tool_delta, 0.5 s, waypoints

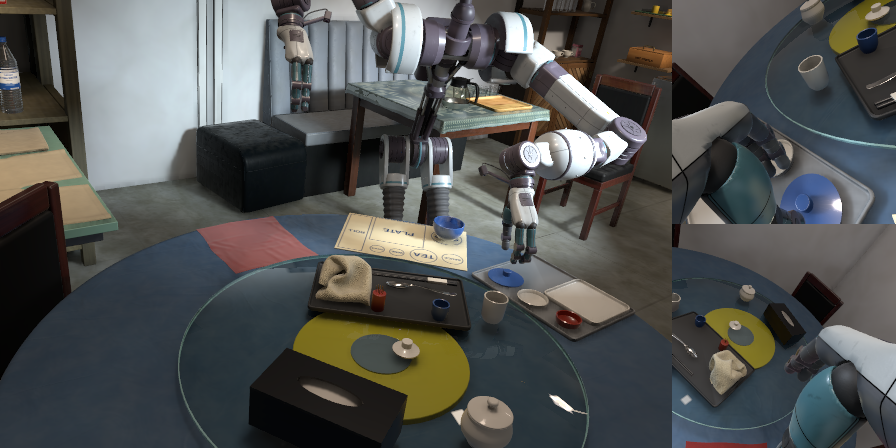R -63 352 1457, 0 100 0, 16 0 -99, 119, tips 21 -14 152, 30 130 154, 6 130 155. L 542 697 1386, 0 100 0, -15 0 99, 53, tips 22 -21 153, 30 -94 155, 6 -95 154. Base. Camera 794, 4 43 90, 100 -9 0

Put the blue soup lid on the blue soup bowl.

R500500500500500500500 L500500526501500500499t500500500i500500501m500500499 B500500500
